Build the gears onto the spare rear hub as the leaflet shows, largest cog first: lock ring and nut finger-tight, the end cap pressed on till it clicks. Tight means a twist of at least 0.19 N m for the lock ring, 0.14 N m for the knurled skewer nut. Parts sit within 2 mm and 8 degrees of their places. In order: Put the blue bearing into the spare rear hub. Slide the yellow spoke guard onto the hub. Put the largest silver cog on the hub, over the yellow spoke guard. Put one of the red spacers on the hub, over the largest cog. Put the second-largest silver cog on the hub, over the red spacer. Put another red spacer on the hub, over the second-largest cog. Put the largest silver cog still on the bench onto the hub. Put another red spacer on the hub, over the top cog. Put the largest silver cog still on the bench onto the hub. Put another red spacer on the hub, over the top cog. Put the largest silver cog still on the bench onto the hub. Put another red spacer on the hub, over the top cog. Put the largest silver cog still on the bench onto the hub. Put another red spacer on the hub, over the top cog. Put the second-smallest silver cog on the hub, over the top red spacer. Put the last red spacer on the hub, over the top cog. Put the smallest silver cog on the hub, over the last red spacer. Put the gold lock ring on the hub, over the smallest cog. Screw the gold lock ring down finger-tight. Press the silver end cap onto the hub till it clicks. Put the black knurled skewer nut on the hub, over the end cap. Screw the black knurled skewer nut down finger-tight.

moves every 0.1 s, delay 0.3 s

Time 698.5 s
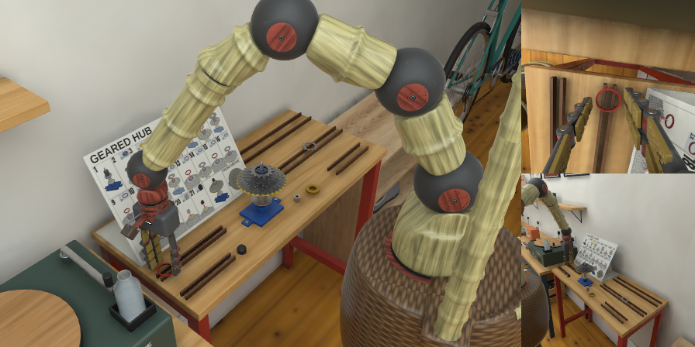C536 R441720453501600500414500551050e510572444

hold
R501499500500500500479
Re494500500
hold
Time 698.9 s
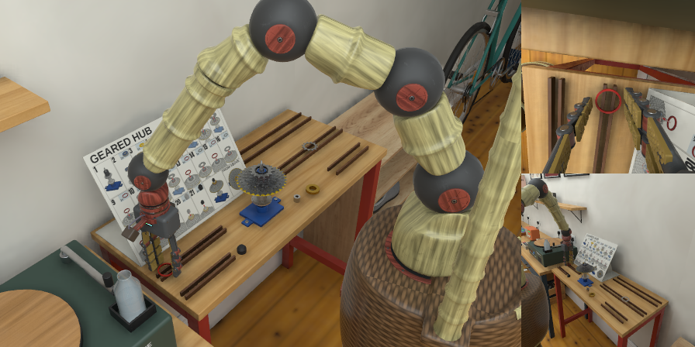C536 R442721453500600500414500551050e510573444

hold
hold
hold
hold
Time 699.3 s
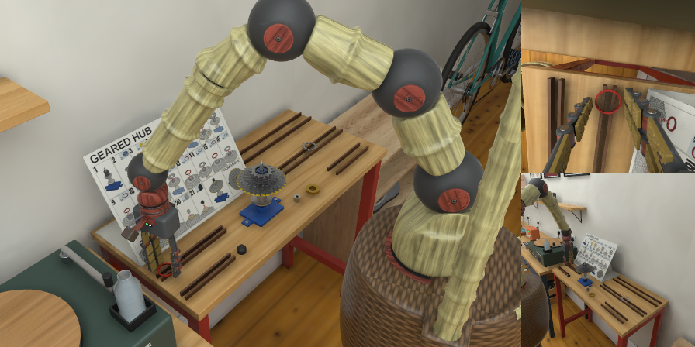C536 R441721453501600500414500551050e509573444

hold
hold
hold
R501493501
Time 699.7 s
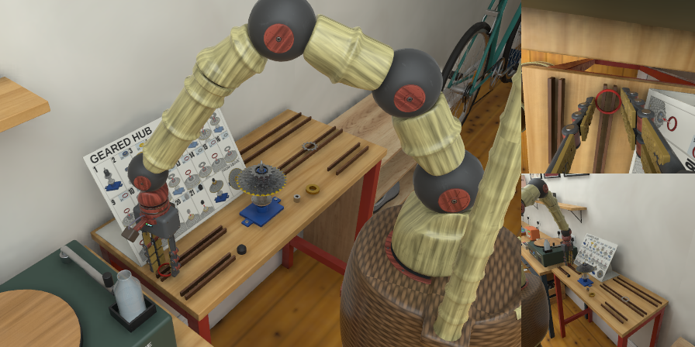C536 R441721453501600500414500551040e509573444

R501485501
R506474505
R514466513
R523464522
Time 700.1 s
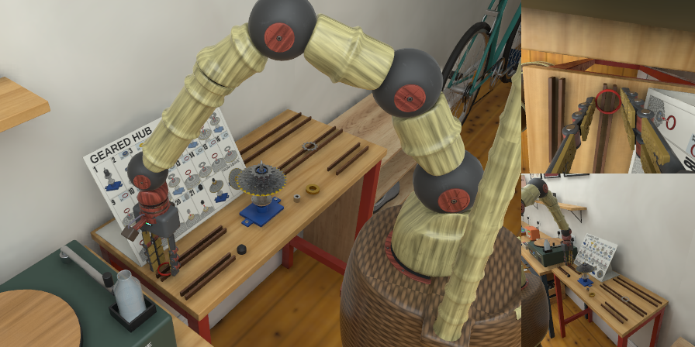C536 R441720453501600500414500551039e510572444

R532469530499500499500
R537474535499500498500
R537476537
R537476537500499498500
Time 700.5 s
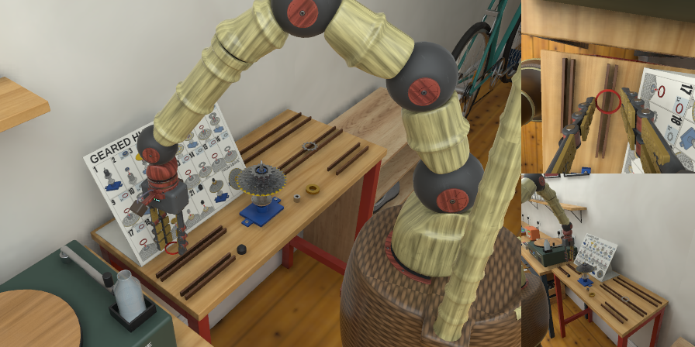C536 R448707460500600500414500551039e519563446

R538476536
R538475536500500498500
R538475536500500498500
R537475537500500498500
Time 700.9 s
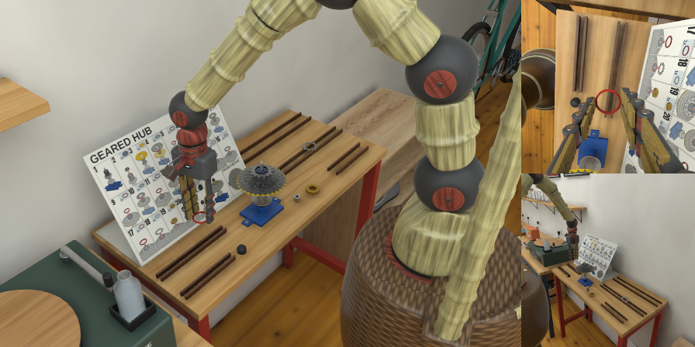C536 R464697476501600498413502550039e532554452

R537476537500500498500
R537476536500500497500
R538476536
R534479533
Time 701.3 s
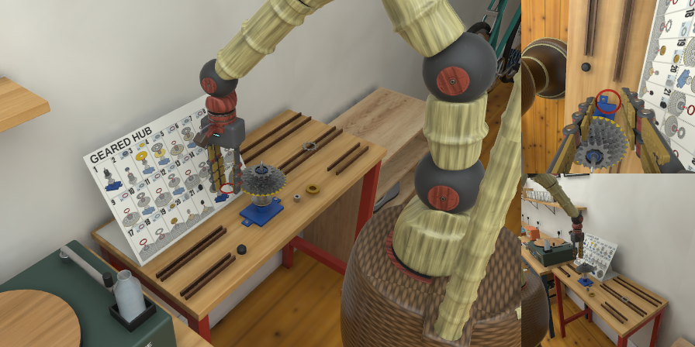C536 R480686491502600498414503550039e546548455

R528486527500500498500
R520500519
R510515511
R504523504
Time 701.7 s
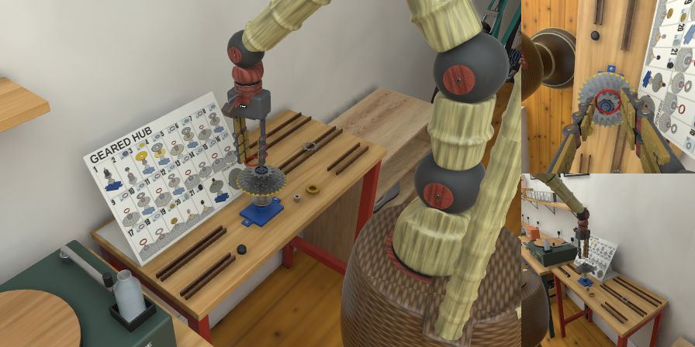C536 R495677505504600497414505550039e556544457

R502520500
R502511499
R502504499
hold
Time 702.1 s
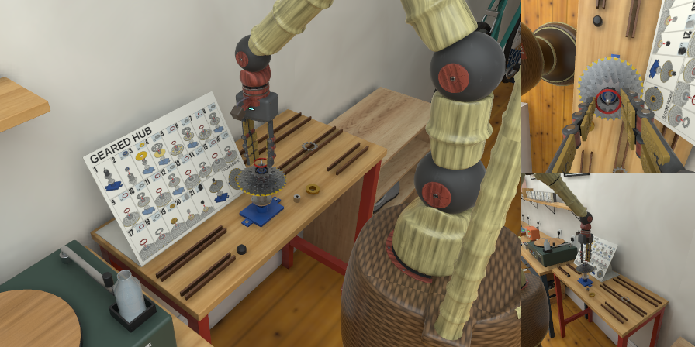C536 R499684510506600497414507550039e555545461

hold
hold
hold
R500499499
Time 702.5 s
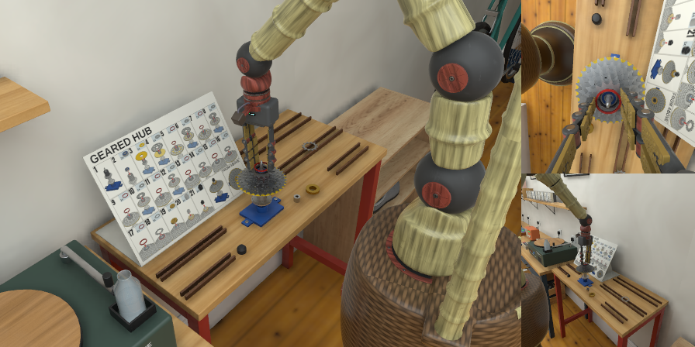C536 R499686510505600497414506550039e554546462

hold
R501498499
hold
hold
